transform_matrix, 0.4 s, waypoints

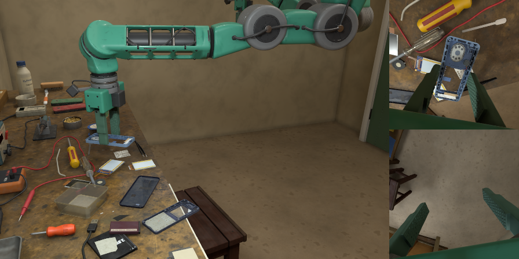R 444 -438 1006, 0 0 -100, 0 -100 0, 104. L 530 519 816, 0 0 -100, 11 -99 0, 49. Base. Camera 32 1178 1160, 35 -86 -37, -93 -37 0
right matrix: 1.000 0.000 0.001 0.444 0.000 -1.000 0.000 -0.438 0.001 0.000 -1.000 1.006; gripper: 0.104
left matrix: 0.994 0.105 -0.001 0.530 0.105 -0.994 0.001 0.519 -0.001 -0.001 -1.000 0.816; gripper: 0.049
base: 0.000 0.000 0.000

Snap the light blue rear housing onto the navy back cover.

right matrix: 1.000 0.000 0.000 0.444 0.000 -1.000 0.000 -0.438 0.000 0.000 -1.000 1.006
left matrix: 0.891 -0.453 0.001 0.509 -0.453 -0.891 0.000 0.578 0.000 0.000 -1.000 0.814; gripper: 0.040
